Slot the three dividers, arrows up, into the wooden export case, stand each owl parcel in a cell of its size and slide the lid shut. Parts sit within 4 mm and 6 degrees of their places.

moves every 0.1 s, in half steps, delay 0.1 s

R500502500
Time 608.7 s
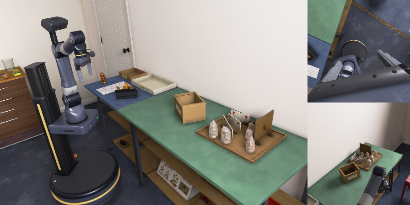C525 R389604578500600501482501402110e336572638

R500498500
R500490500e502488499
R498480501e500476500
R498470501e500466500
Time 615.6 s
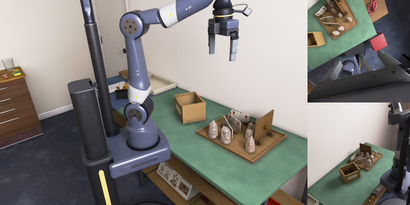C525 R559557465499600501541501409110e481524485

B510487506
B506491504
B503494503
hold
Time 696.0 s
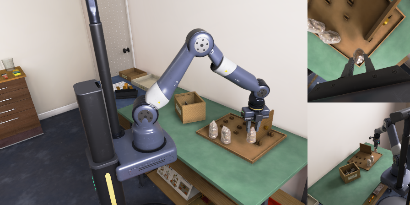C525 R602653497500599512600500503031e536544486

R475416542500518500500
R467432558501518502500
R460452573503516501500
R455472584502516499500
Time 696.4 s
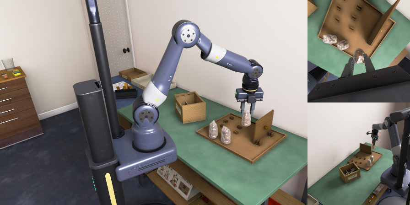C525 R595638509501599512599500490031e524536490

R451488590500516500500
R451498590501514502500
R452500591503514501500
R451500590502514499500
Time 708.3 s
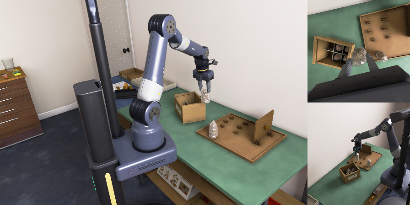C525 R557635574511599511570500429044e504533513

R465500599502486499500
R463502600502486499500
R464504597502488499500
R465508593502488499500
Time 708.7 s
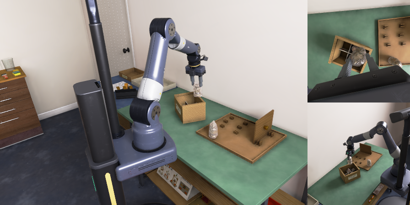C525 R549635597510599512577500436044e505538525

R467512588502486499500
R475516563502486499500
R486514537502488499500
R494508517
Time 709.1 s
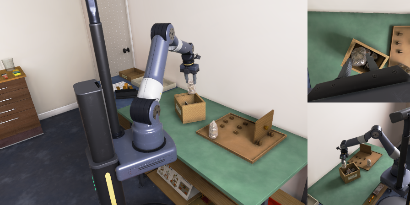C525 R544638612510599514583500444044e505545535

hold
hold
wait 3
R500500496
hold
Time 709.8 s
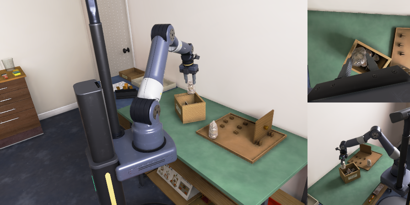C525 R544638612509599514583500445044e505545535

hold
hold
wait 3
R499518496
R498540494
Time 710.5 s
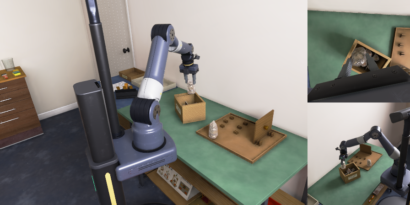C525 R544640612509599514583500445044e505545536

R498558494
R499562496
R499568498
R499570498
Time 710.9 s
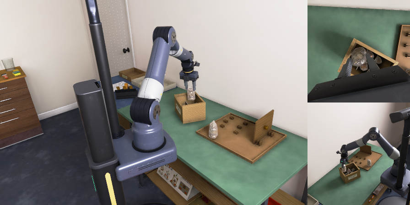C525 R544653612509599514583500445044e507550540

R499566498
R499560498
R499548498
R500532500
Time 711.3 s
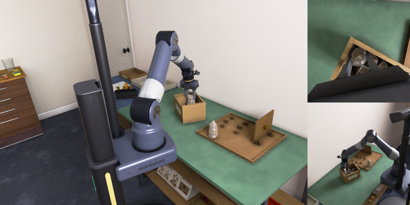C525 R544666612509599514583500445044e510555545

R500520500
R499514498500498500510
R499508496500498500505
hold
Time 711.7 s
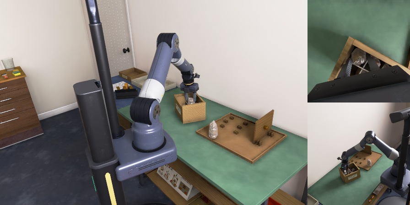C525 R544670612509599514584500445049e510557547

R499500498
hold
R499498498
R499496498
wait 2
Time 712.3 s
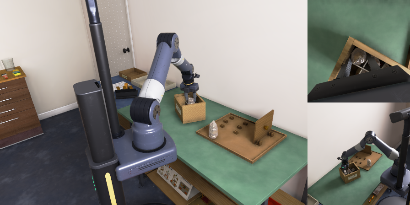C525 R544669612509599514584500445049e510557546

hold
R501480497
R500456496
R499434496501502502500
R499422496501506502509
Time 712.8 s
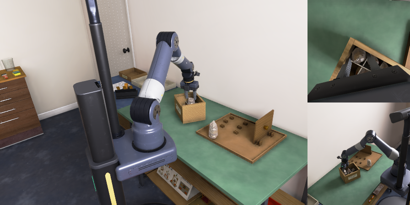C525 R544663612509599514584500445049e509553543

R503434490500516504500
R503458480499528509500
R508474465498534511500
R511480451497534510500
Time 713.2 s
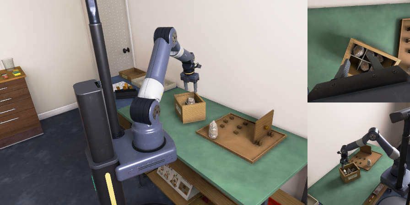C525 R544650609506599512574504433058e508548537

R516484436497536510500
R521488421497536510500
R524494412498534511500
R524498407498534511500
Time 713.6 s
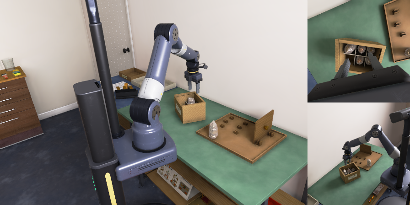C525 R548647595502600509553507415058e510542528

R524500412497534510500
R522502417497534510500
R519502422497534510500
R521502421497536510500
